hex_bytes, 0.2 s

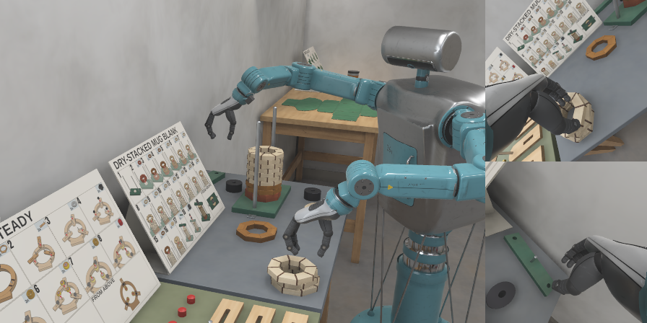R -55 480 1729, 0 100 0, -98 0 18, 41, tips 15 19 125, 21 75 125, 4 75 125. L 175 574 1098, 0 100 1, 96 0 -29, 42, tips 15 -18 124, 21 -75 125, 4 -75 125. Base. Camera 652, 1 31 95, 100 -4 0

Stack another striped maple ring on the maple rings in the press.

80080080080080080092F80080080080080080080080080072085A85E80B7FA7F9901800800800800800800800800800800800800
